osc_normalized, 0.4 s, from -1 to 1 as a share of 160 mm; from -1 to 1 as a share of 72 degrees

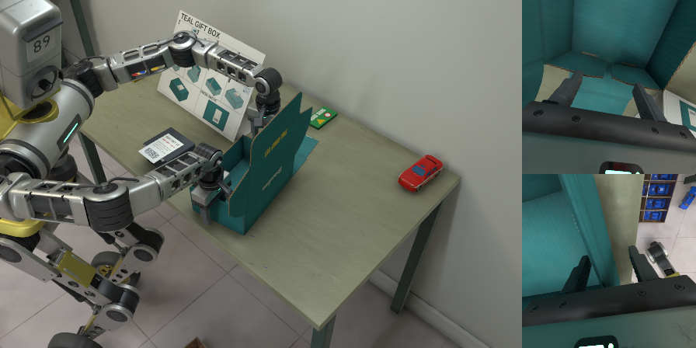R 470 -8 815, 1 1 -100, -37 -93 -1, 61. L 578 236 881, 1 0 -100, -94 35 -1, 80. Base. Camera 757 -821 1818, -13 69 -71, 98 18 -1

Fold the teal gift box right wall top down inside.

[-0.002, -0.005, -0.006, -0.001, -0.002, 0.000, 0.62, 0.000, 0.000, 0.000, 0.000, 0.000, 0.000, -0.49, 0.000, 0.001, 0.001]
